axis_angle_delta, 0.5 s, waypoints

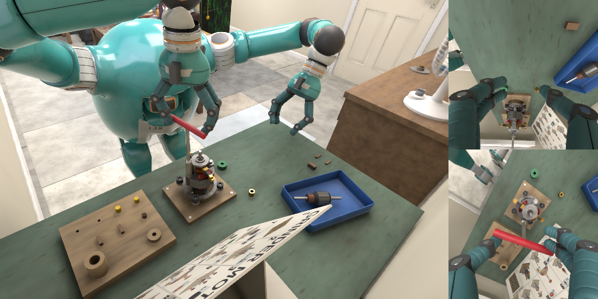R 472 -83 239, 1 1 -100, 74 68 1, 63, tips 0 -41 146, 12 39 146, -12 40 147. L 467 222 131, 5 -42 -91, 99 12 0, 49, tips 0 34 146, 12 -33 147, -12 -33 147. Base. Camera 854 -263 526, -62 45 -65, 54 84 7

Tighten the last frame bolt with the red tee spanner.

right position: 0.4 0.1 0.0; rotation: 0.00 0.02 -1.00 30.3; gripper: 6.0; thumb: 0.0 0.2 0.0; index: 0.0 0.0 0.0; middle: 0.0 -0.2 0.0
left position: 0.0 0.0 0.0; gripper: 5.0; thumb: 0.0 0.0 0.0; index: 0.0 -0.1 0.0; middle: 0.0 0.0 0.0
base: 0.0 0.0 0.0
